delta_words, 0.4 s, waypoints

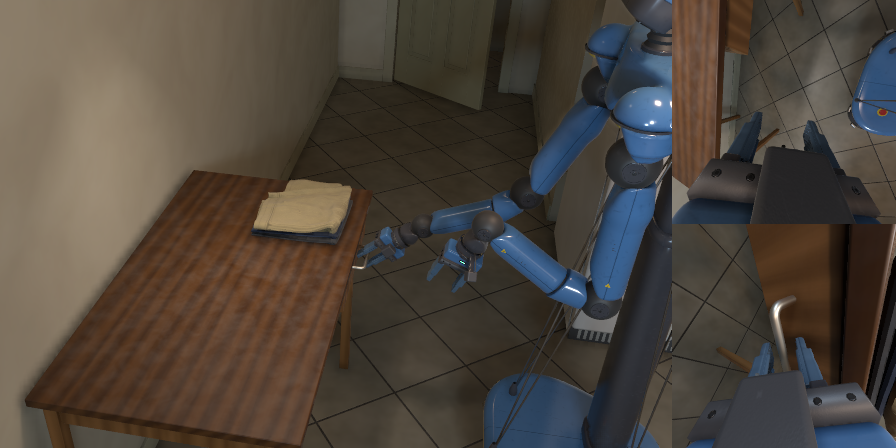R 129 1328 1884, -75 64 13, -63 -77 12, 34. L 307 1125 1505, -35 91 24, 91 39 -15, 60. Base. Camera 2041, 1 54 84, 100 -3 0

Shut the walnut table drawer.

R right 41 up 35 near 9 tipaway 0 L right 0 B500500500
